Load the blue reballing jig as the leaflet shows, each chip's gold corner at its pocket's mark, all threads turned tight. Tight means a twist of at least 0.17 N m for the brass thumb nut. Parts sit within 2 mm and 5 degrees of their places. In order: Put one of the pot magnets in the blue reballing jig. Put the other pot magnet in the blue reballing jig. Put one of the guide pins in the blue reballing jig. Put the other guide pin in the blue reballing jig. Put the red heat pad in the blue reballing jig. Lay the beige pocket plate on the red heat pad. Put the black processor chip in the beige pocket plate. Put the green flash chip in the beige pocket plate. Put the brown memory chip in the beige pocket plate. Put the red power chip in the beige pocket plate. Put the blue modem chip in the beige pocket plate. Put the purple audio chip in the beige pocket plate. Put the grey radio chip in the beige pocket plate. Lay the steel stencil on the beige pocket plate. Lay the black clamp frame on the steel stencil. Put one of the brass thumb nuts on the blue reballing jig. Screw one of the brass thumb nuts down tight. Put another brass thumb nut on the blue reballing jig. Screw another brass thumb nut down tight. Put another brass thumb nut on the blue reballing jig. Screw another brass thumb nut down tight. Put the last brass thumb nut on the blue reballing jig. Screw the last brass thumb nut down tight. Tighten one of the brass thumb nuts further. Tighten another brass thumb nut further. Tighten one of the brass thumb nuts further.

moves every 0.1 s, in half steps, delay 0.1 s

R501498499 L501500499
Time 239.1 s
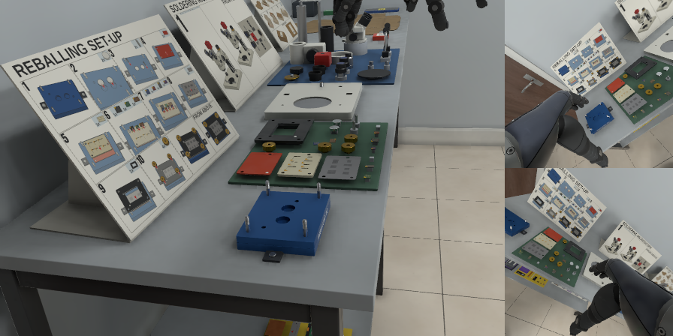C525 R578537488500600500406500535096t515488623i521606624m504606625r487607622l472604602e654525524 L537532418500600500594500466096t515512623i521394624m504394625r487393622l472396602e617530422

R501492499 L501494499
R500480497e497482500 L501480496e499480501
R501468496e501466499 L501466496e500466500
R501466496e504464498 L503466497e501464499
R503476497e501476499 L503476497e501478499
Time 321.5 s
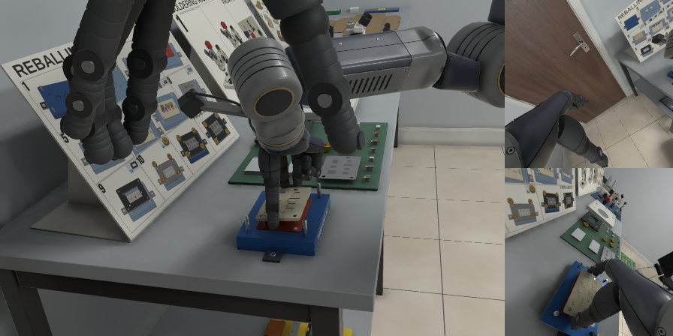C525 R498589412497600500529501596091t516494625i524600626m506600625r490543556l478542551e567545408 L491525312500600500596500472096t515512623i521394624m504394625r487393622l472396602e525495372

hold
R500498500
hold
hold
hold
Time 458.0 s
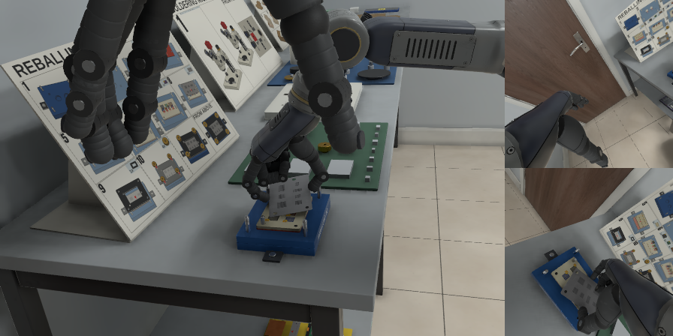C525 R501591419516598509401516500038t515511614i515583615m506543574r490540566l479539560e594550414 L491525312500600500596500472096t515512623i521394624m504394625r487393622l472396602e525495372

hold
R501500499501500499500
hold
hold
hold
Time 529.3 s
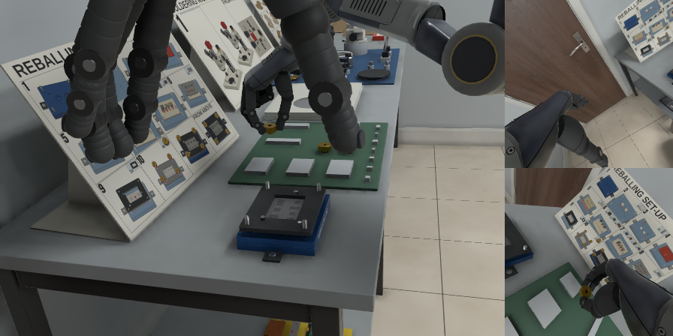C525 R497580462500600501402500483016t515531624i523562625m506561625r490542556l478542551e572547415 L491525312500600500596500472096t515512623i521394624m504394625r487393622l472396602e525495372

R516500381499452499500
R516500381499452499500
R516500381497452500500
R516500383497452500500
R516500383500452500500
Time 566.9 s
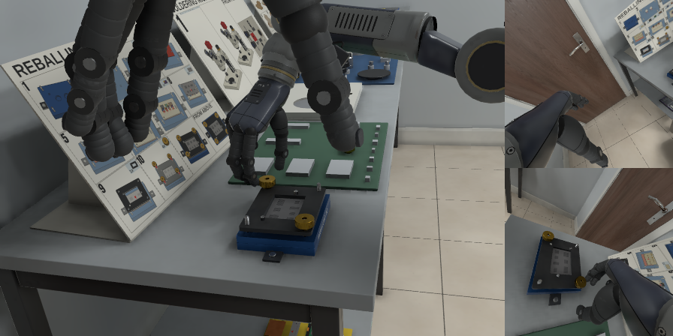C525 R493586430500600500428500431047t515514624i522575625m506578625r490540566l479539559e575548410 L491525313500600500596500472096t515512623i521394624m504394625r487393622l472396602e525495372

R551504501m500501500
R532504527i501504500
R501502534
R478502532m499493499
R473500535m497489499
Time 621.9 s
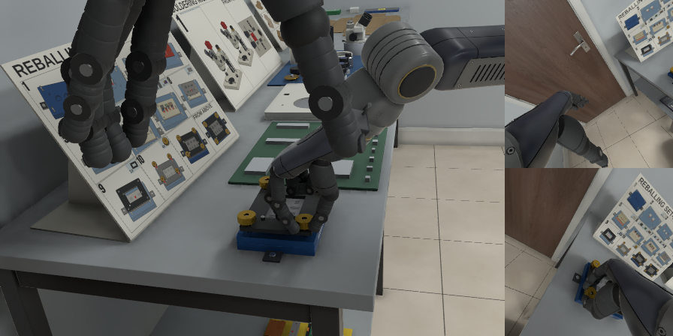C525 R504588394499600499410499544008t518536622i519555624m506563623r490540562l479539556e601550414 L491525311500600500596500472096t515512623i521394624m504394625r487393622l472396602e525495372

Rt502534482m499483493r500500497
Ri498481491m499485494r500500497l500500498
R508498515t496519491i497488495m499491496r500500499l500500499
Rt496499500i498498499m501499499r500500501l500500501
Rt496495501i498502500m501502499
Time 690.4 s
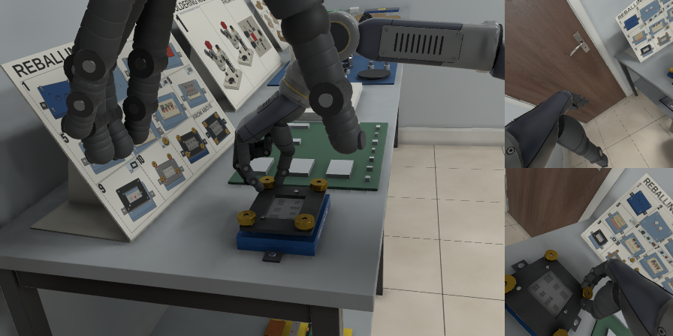C525 R493588427500600500402500521013t511531623i526556624m508562626r490540563l479539557e594551413 L492525312500600500596500472096t515512623i521394624m504394625r487393622l472396602e525495372

R503498506501572501500t511537482i494485493m497475486
R502496504501538501500t512532486i494486494m498478489r500500497
Rt514533485i496485493r500501497l500500498
Rt516537482i495483492m499476487l500500498
Rt514539480i494481491m495475486r500501498
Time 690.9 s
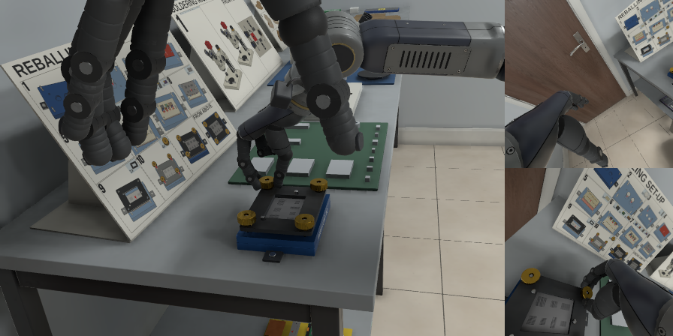C525 R493588428500600500414500552014t511531623i526558625m509561626r490541559l479539553e594551413 L491525312500600500596500472096t515512623i521394624m504394625r487393622l472396602e525495372

Rt507524492i496489496m497486494
Rt500502499i501497499m502498499r500499501l500500501
Rt499499500i502500500m502502500
Rt499498500i502501500m502503500
Rt499497499i501502499m501504499
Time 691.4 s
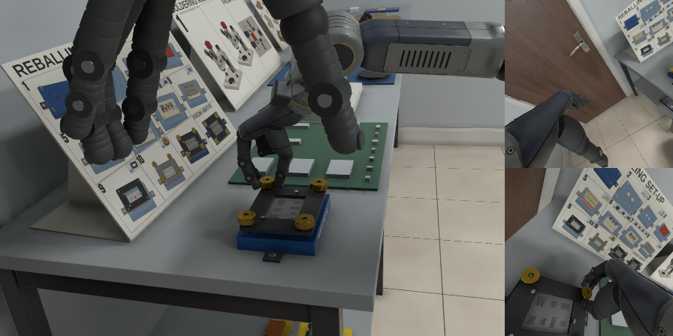C525 R493588428500600500415500552019t510528624i526560626m508563626r491540559l479539554e594551413 L491525312500600500596500472096t515512623i521394624m504394625r487393622l472396602e525495372

Rt501494499i500507499m501507499r500500502l501500501
Rt503494500i499509499m499507499r500500503l500500503
Rt504498501i498509500m498504500r500500503l500500503
R501500499500484500500i498504500r499501503l500500503
R500500497500450500500t502502501i498500501r499501504l500500503
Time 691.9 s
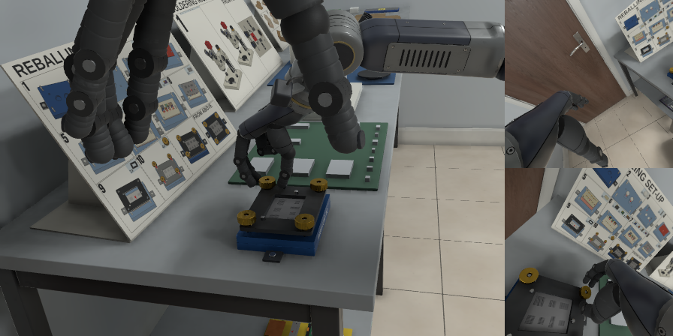C525 R493588428500600500412500548032t513523624i525571625m507570625r490540562l479539557e594551413 L491525312500600500596500472096t515512623i521394624m504394625r487393622l472396602e525495372

R500500497500424500500l500500502
R501500499500416500500r500500502l500500502
R501500499500414500500t501500500
R500500497499420501500
R500498497499450501500
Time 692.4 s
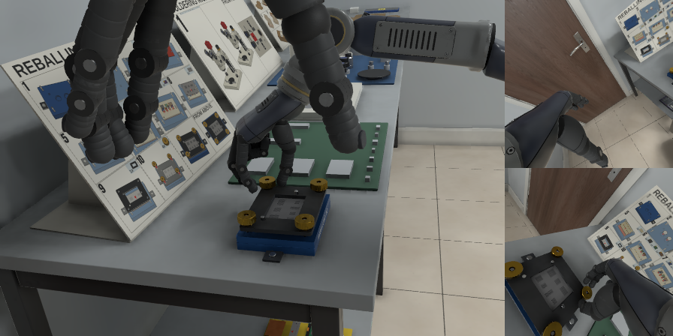C525 R493588428500600500403500476030t516525624i524569626m507570625r490540566l478539560e590550414 L491525312500600500596500472096t515512623i521394624m504394625r487393622l472396602e525495372

R501498499499480501500
Rt499500500
hold
Rt499503500i500495500m499496500
R501500499501502499500t500504500m499495500
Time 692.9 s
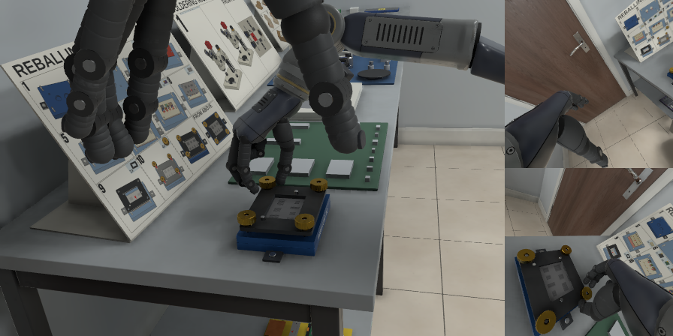C525 R493588427499600500405499468029t515525624i524568626m507569625r490540566l478539560e588550414 L491525312500600500596500472096t515512623i521394624m504394625r487393622l472396602e525495372

Rt500504500i500494500m500495500
R501500499500502500500t500504500i500499500m500495500
Rt501500500m500495500
R501500499500504500500m500495500
R501500499500508500500m500495500
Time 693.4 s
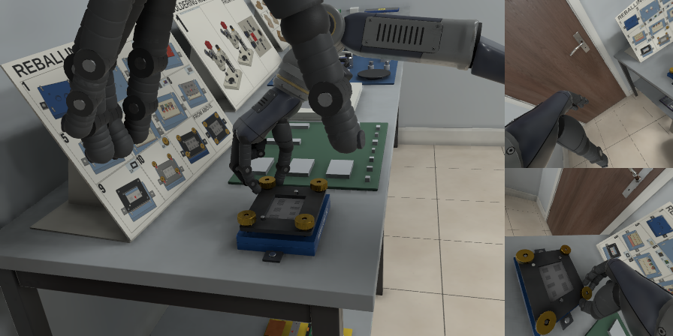C525 R493588428500600500405500469022t514526625i524566626m506562625r490540566l478539560e588550414 L491525312500600500596500472096t515512623i521394624m504394625r487393622l472396602e525495372

R501498499500518500500t501500500m500495500
R503500500500534500500t502517496i499491498m500493497r500500499l501500499
R503500500500558500500t504533488i498483494m499486492r500500497l501500497
R503500500500576500500t506543479i497478491m499481488
R503500500501584501500i497482492m498479488r500500497
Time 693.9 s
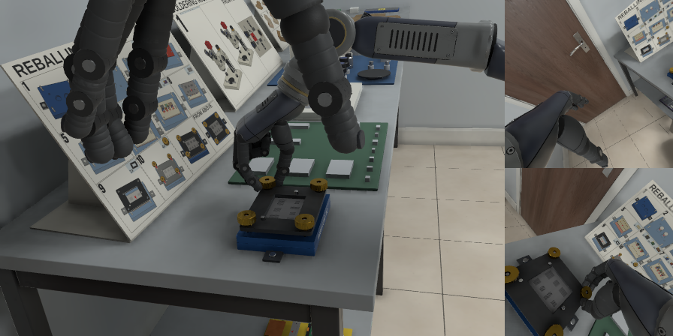C525 R493588428501600500401501511014t511531623i524560624m505559625r490540563l479539557e594551413 L491525312500600500596500472096t515512623i521394624m504394625r487393622l472396602e525495372

R503498500501588501500t511540480i496481492m500478488r500500497l501500498
R500496500500572503500i495479491m502484492l501501498
R500496497501536501500t514535482i496477490m499484491r500500497l501501498
Rt515535482i498474489m499488494r500501497l500500498
R495494490500500500500t514534483m499490495l500500498
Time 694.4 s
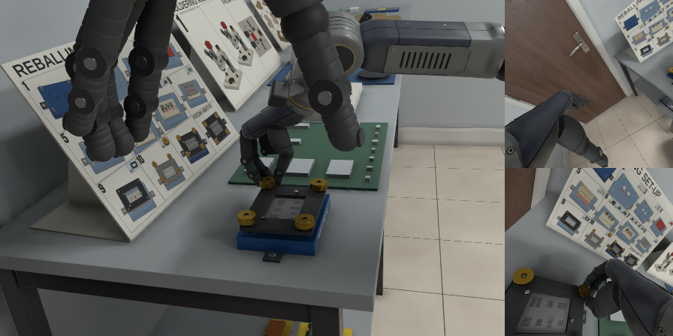C525 R494588430500600501418500557001t509538621i527560625m506548620r490540560l479540554e593551413 L492525313500600500596500472096t515512623i521394624m504394625r487393622l472396602e525495372

Rt514534483i492474488m498488494r500501497l500500498
R497496486t515535482i494472487m498487493l500501498
Rt509521492i497484494m499493496r500500499l500500499
Rt501502499i500499499m500500499r500500501l500500501
Rt501499500i501501500m501503500
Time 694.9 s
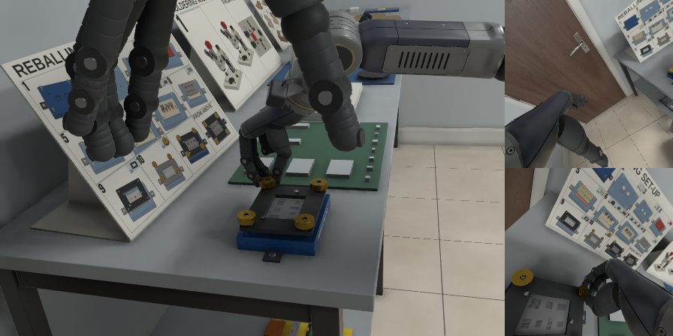C525 R494588430500600501418500557000t507539622i525561626m506546621r490541557l479540552e593551413 L492525313500600500596500472096t515512623i521394624m504394625r487393622l472396602e525495372

R497496489t502497500i500502500m501505501
Rt502496500i500503500m501506501
Rt503492500i500506499m501514502r500500502l500500501
Rt506487502i499509499m501522504r500499504l500499504
Rt507488503i499507500m501525505r500499504
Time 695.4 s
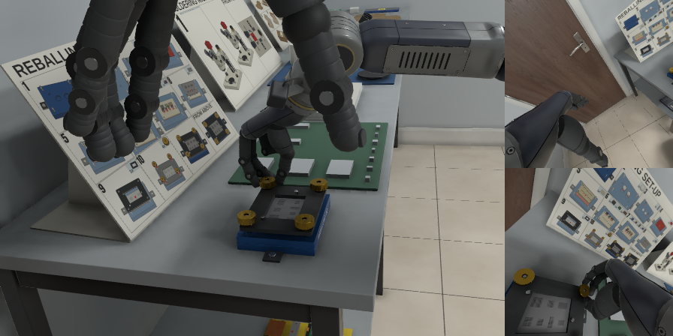C525 R494588429500600500418500557019t510530622i525568625m507559622r490541560l478540554e593551413 L492525312500600500596500472096t515512623i521394624m504394625r487393622l472396602e525495372

Rt505494502i499501500m499521504r500499504l501499504
Rt502500501m499504502r500501503
R503500500500484500500m499496500r500500502
R501500499500450500500m500493499r500500502l500500501
R501500499500424500500l500500501
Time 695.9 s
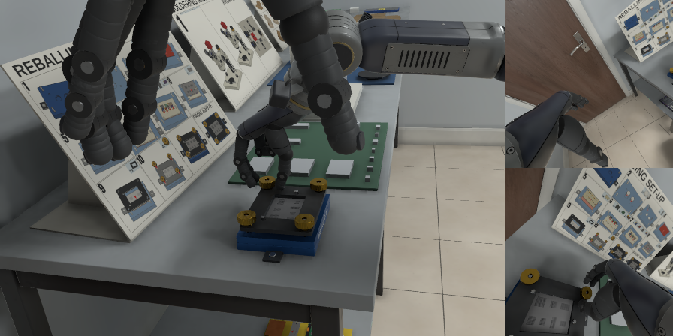C525 R493588428501600500409500542030t515525624i524569625m506571625r491540565l479539559e594551413 L491525312500600500596500472096t515512623i521394624m504394625r487393622l472396602e525495372

R501500499499414501500m500498500
R501500499499412501500t500499500
R499500499500414500500
R499498499499430501500
R501498499499462501500
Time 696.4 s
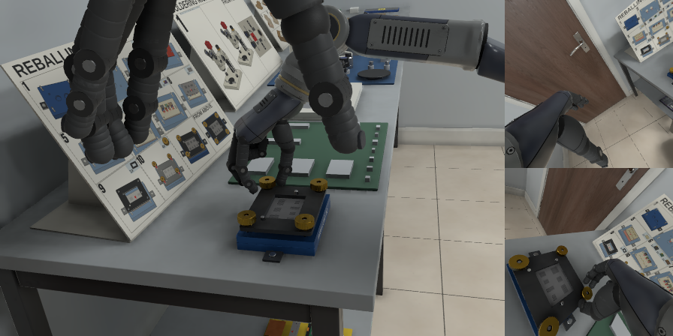C525 R492588427500600500405500468030t515525624i524569625m506569625r491540566l479539559e588550414 L491525312500600500596500472096t515512623i521394624m504394625r487393622l472396602e525495372

hold
hold
hold
Rt500505500i500496500m500495500
R503502500500502500500
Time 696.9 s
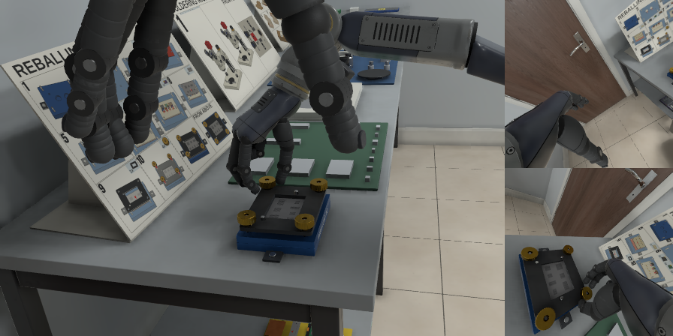C525 R493588427500600500407500463028t515525624i524569625m506568625r491540566l479539559e587550415 L491525312500600500596500472096t515512623i521394624m504394625r487393622l472396602e525495372

Ri500496500m500495500
R501500499500502500500t500499500i500496500m500495500
R501500499500504500500i500496500m500495500
R501500499500508500500i500496500m500495500
R503500500500518500500i500496500m500500499
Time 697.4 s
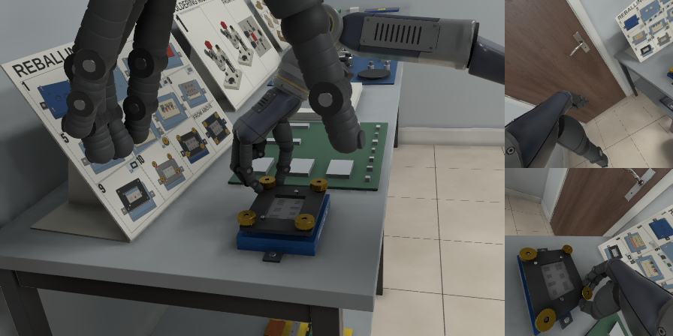C525 R493588427500600500406500467021t515526625i524563625m506561626r491540566l479539559e588550414 L491525312500600500596500472096t515512623i521394624m504394625r487393622l472396602e525495372

R503500500500532500500i500496500m500501500
R503500500500544500500t501507499i499499500m500496499
R501500499500548500500t503518496i498494498m500491497r500500498l500501498
R501500499500532500500t506528491i498489496m499486494r500500497l501500497
Rt508529489i498488495m499486493
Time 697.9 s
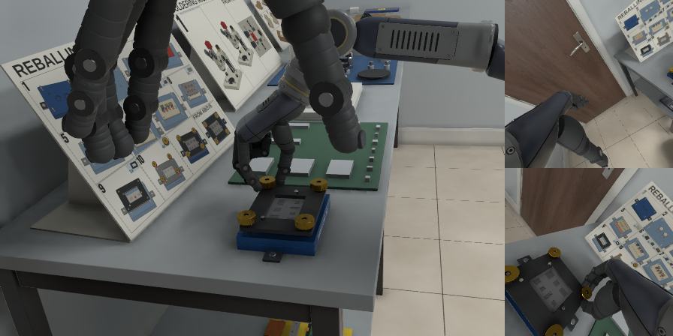C525 R493588428500600500400500500015t508530624i523560625m506560625r491540564l479539558e593551413 L491525312500600500596500472096t515512623i521394624m504394625r487393622l472396602e525495372

Rt509527490i498486495m499484493r500500497l501500498
Rr500500497l500500498
Rl500500498
Rr499500497l500500498
R501498496500500500500
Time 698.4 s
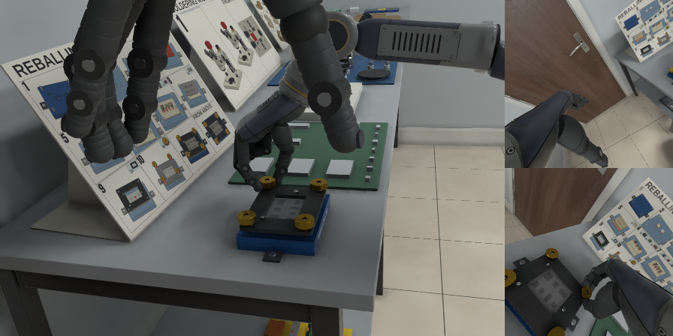C525 R493588428500600500400500501013t508531623i524560625m507559625r491540560l479539554e593551413 L491525312500600500596500472096t515512623i521394624m504394625r487393622l472396602e525495372

Rt510526490r500501497l500501498
R503498494500502500500t510529489i497486494m498484492r500501498l500501498
R503498494500518500500t512539481i496480491m498479489
R501498493500538500500t512540480m498479488r500501499l500501499
R501498490500534500500t513541479i495478490m500479488l500501499
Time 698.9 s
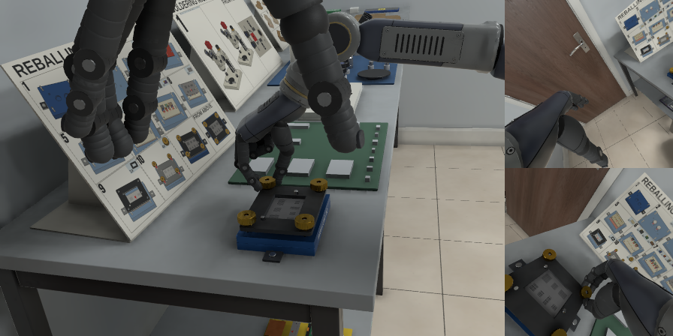C525 R493588428500600500401500515009t507533623i525559625m506556624r490541557l479540552e595551412 L491525313500600500596500472096t515512623i521394624m504394625r487393622l472396602e525495372

R501498490i494477490m499480489r500501499
Rr499501499l500501499
Rt515536481i488478489
hold
Rt512527489i491481492m499488494r500501500
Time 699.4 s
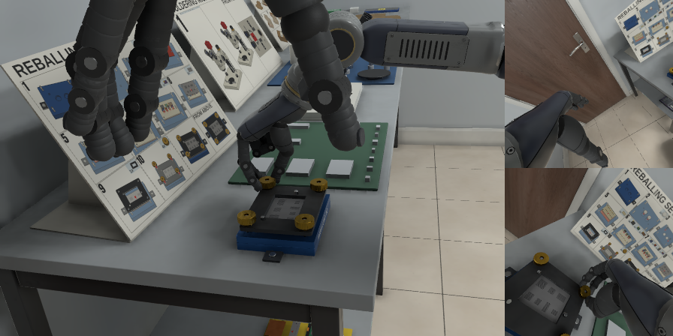C525 R493588429499600501403499522005t506536622i527558625m506553624r490542556l478542551e595551412 L491525313500600500596500472096t515512623i521394624m504394625r487393622l472396602e525495372

Rt504509498i499494498m500496498r501500500
Rt501500500i502500500m501501500
Rt501498500i503501500m501502500r500499500
Rt501497499i502503499m500503499
Rt502496500i501504499m500504500r499500501l500499501
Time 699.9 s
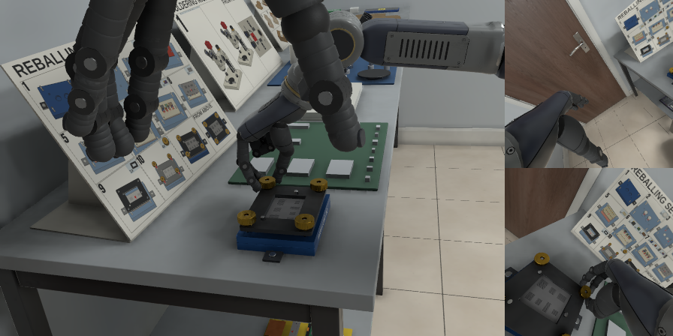C525 R493588428500600501402499522011t505533622i530560625m505557625r490542556l478542551e595551412 L491525313500600500596500472096t515512623i521394624m504394625r487393622l472396602e525495372

Rt506490501i498510500m501512500r500500503l501498503
Rt510489502i496508501m501513500r500499504l501497504
Rt511490502m501512500r500499507l501499505
Rt510493502i496501501m500504501l500499503
Rt507496501i497500500m500499501r500500504l500500502
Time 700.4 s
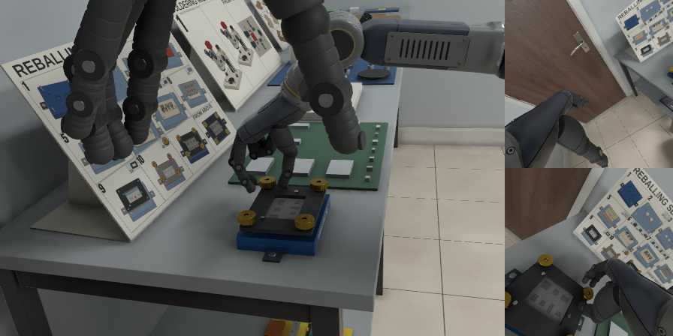C525 R493588427500600500402500521036t516520624i526569626m506573625r490540563l479539556e595551412 L491525312500600500596500472096t515512623i521394624m504394625r487393622l472396602e525495372

Rt504499501r500500502l500500502
Rm500498500r500500502
R501500499t500502501
Rt499503500m500499500l500500502
hold
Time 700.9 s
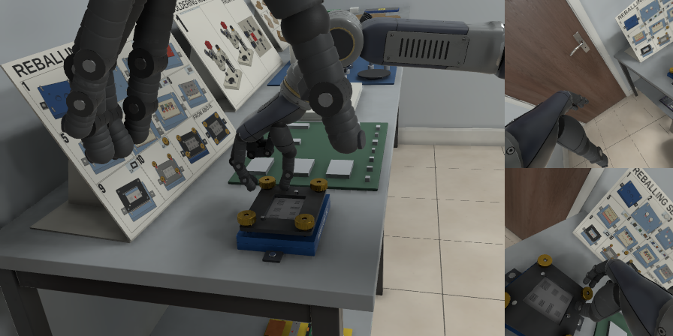C525 R493588427500600500402500521035t519519625i524569625m506570625r490540566l478539558e595551413 L491525312500600500596500472096t515512623i521394624m504394625r487393622l472396602e525495372

R501502499500486500500t498504499
R503502500500458500500t498504499l501500500
R503500500500436500500t497504499
R503500500500426500500t497502500
R501500501499438501500t497501500
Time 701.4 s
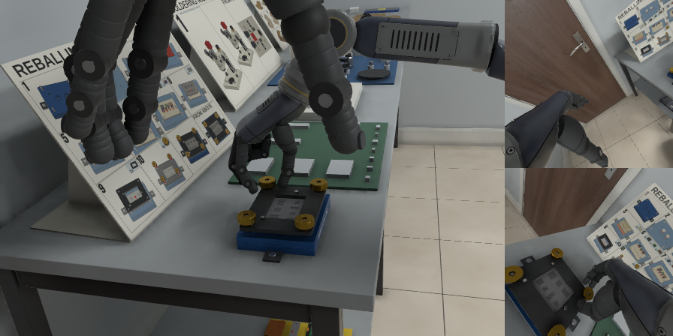C525 R493588427501600500402501480030t517524624i524569625m506569625r490540566l479539559e590551413 L491525312500600500596500472096t515512623i521394624m504394625r487393622l472396602e525495372

R501498499499468501500t497500500
hold
Rt498499500
hold
R501500501t501504500m500495500
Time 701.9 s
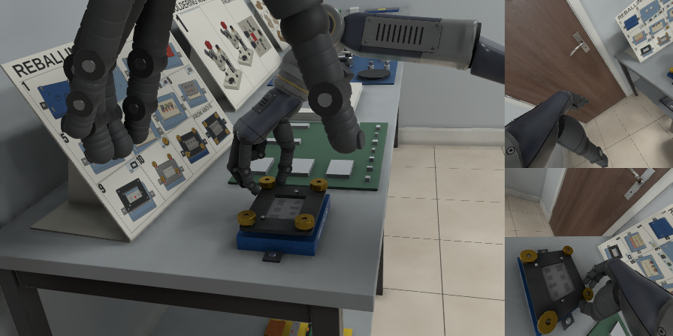C525 R493588427500600500406500467030t514524624i524569625m506569625r490540566l479539559e588550414 L491525312500600500596500472096t515512623i521394624m504394625r487393622l472396602e525495372

hold
R501498501m500494500
R501498501501502501500t501504500m500494500
Rt500499500m500494500
R501500499500502500500t500504499i500497499m500497498
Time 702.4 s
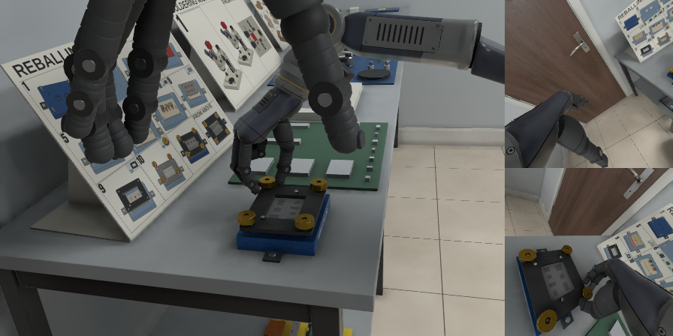C525 R493588427500600500405500467023t515527624i524569625m506562626r490540566l479539559e589550414 L491525312500600500596500472096t515512623i521394624m504394625r487393622l472396602e525495372

R503500497500510500500t501518495i499491498m499492496r500500498l500500498
R501498499500522500500t502523493i499489497m499491495r500500497
R501498499500540500500m500490496l501500497
R500498497500564500500t504524491i499493498m500488494r500500497
R498498496501566501500t506529487i498490496m500484492r500500497l501501498
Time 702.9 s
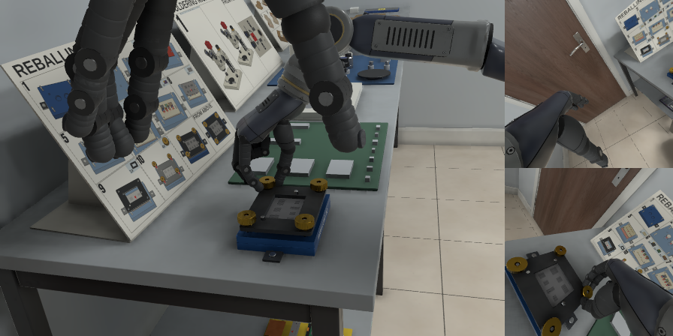C525 R493588427501600500400501498016t512531624i524562624m507562625r490540563l479539556e593551413 L491525312500600500596500472096t515512623i521394624m504394625r487393622l472396602e525495372

R498498496500538503500t508533485i498489496m499482491l500500498
Rt510537482i498488496m498479489r500500497l500500498
Rt506532485i498491497m497480490l500500498
Rt506535482i498489496m498478489r500501497l500501498
R499498501500510500500t505537481i498488495m500478489l500501498
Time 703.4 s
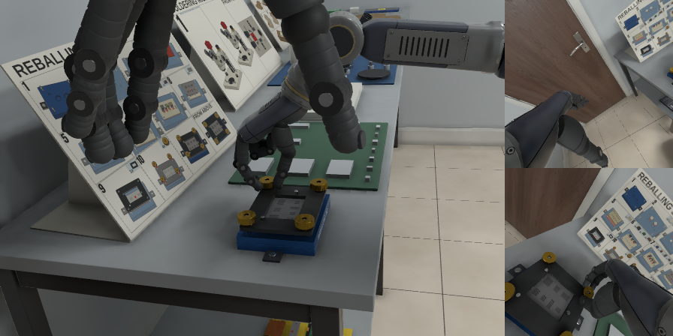C525 R493588427500600500401500514013t517533623i522560623m502561625r490540559l479540553e595551412 L491525312500600500596500472096t515512623i521394624m504394625r487393622l472396602e525495372

R499498501500530500500t503536481i499487495m503480489r500501498l500501498
R499496504501536501500t499535482i498486495m505478489
R500496503501522501500t498535482m501476488r499501499l500501499
hold
Rt498536481i498488495m499475486r499501499
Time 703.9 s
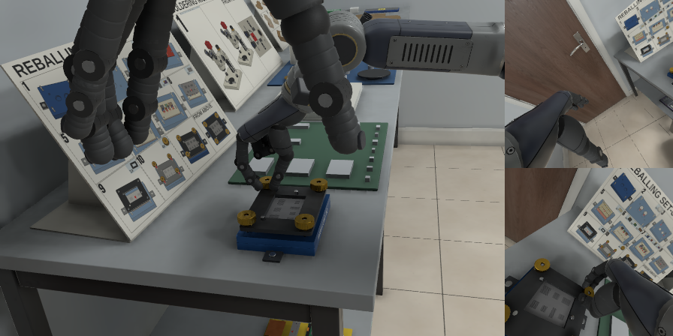C525 R493588427499600500405499532011t520534623i523558623m507563626r490542557l478542551e595551413 L491525312500600500596500472096t515512623i521394624m504394625r487393622l472396602e525495372

R502498504500502500500
hold
hold
R502498504500520500500
R502498504500536500500t497536481i498489495m499474486r500501499
R500498506500528500500
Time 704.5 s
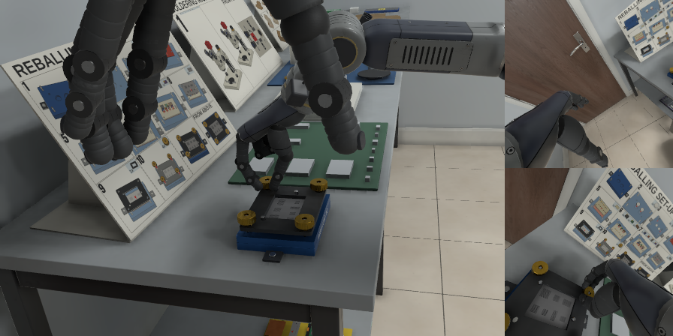C525 R493588426499600500409500541011t518534623i523557623m506563626r490542556l478542551e595551413 L491525312500600500596500472096t515512623i521394624m504394625r487393622l472396602e525495372

hold
R502498507501504499500t501537481i498493497m499473485
hold
hold
R503498508500518500500
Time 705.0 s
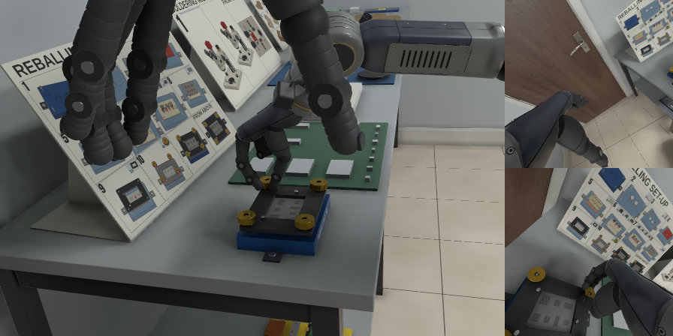C525 R492588426500600500413500548011t515533623i523555622m507563626r490543556l478542551e594551413 L491525312500600500596500472096t515512623i521394624m504394625r487393622l472396602e525495372

R503498508500534500500
R503498508500526500500
R503498508
hold
Ri499495498m497471484
R505498510501506499500
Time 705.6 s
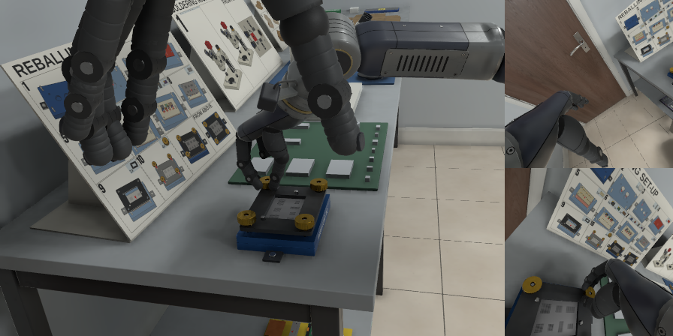C525 R492588426499600500421500561011t512533623i523554622m507564626r490543556l478542551e592551413 L491525312500600500596500472096t515512623i521394624m504394625r487393622l472396602e525495372

R505498510501520499500
R505498510500532500500
R506498508500524500500t505537481m498471483
R506498508501512499500
hold
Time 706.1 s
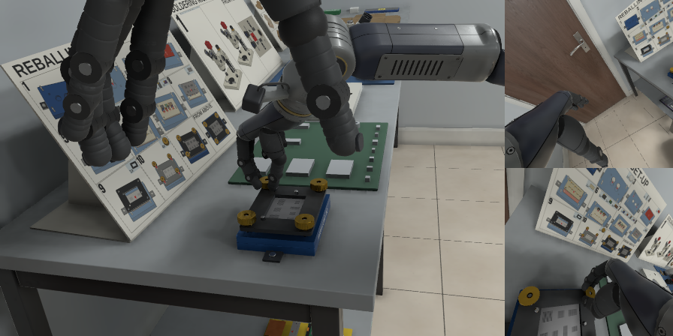C525 R492588426499600500431499573011t511533623i523554622m507565626r490543556l478542551e589550413 L491525312500600500596500472096t515512623i521394624m504394625r487393622l472396602e525495372

Rt507537480i498496498m497470482
R506498508499504499500
R506498508499518499500t508537481m497469482
R506498508500530500500
R507498510501524499500
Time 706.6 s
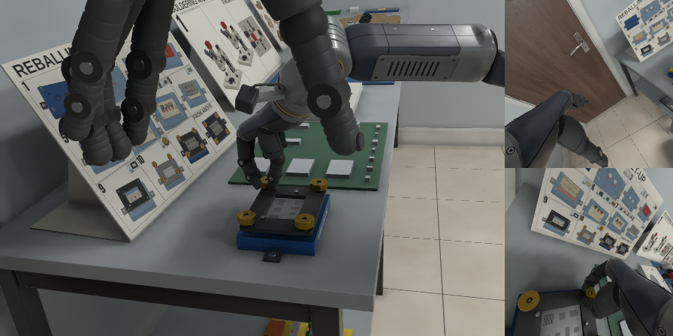C525 R492588426499600500439499579011t510533623i522553622m507565627r490543556l478542551e587550413 L491525312500600500596500472096t515512623i521394624m504394625r487393622l472396602e525495372

Rt511538481i499498499m497468481
Rt507535481
Rt500531482i499490496m498472486
R516500501t498519488i498484493m498476488
R510498495i498483493
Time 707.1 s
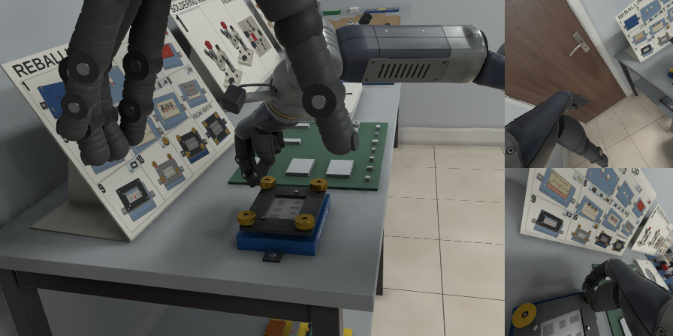C525 R491588427499600500443499582000t523553617i523558624m506559625r490543556l478542551e586550413 L491525313500600500596499472096t515512623i521394624m504394625r487393622l472396602e525495372

R504500493i497482493m498476487
R505500491t499519488
R507500490i497480492m498477487
R508500488t500519488i498479491m498477487
Ri499478491
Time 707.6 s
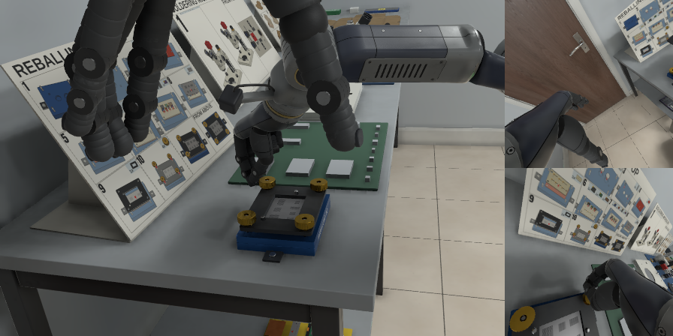C525 R490588428499600501443499582000t519555616i519560625m507556625r490543556l478542551e584550413 L491525313500600500596500472096t515512623i521394624m504394625r487393622l472396602e525495372

Rt501517489
R509494487t500507496i504484494m499486492r500499502l500499501
R508490486t498486505i505496498m501501497r500498507l500499503
R507486487t497471507i505507500m501511499r500498506l501497506
R504482490t496471507i502509501m502511499l501498507
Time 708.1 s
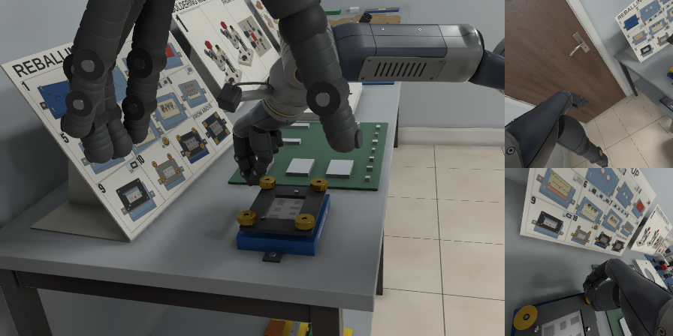C525 R490586426499600500443499582000t519549618i522561624m506562625r490541561l478540554e584550413 L491525312500600500596500472096t515512623i521394624m504394625r487393622l472396602e525495372

R505486494t495473506i502509501m501510500r500500502
R503488500500494500500t498489502m501505500r500500502
R504494504499458499500t500497500m500501500r500500502
R509498508499422499500m500499500r500500502l500500501
R512498508500408500500t500501500r500500502
